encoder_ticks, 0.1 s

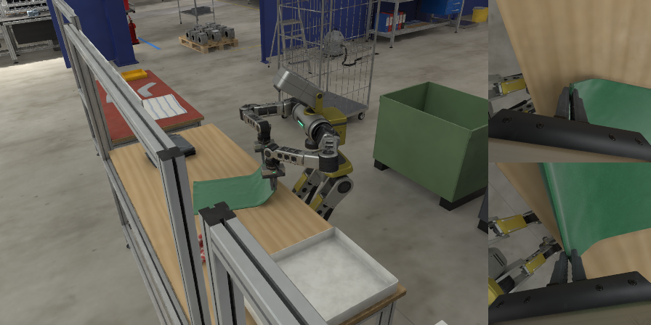R joints 86 14 -83 113 -90 97 15, 318 10 895, -2 0 -100, 99 -11 -2, 9. L joints 114 68 -115 125 -83 84 -41, 348 268 893, -2 0 -100, 99 -10 -2, 5. Torso joints 335. Base. Camera 785 1776 1977, -17 -84 -51, -97 23 -6
3026,2209,1099,3329,1021,3147,2213,9,3345,2822,745,3469,1104,3000,1578,5,335,0,0,2048

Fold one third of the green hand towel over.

3036,2213,1112,3278,1041,3158,2166,9,3366,2773,733,3404,1141,3007,1546,0,335,0,0,2048
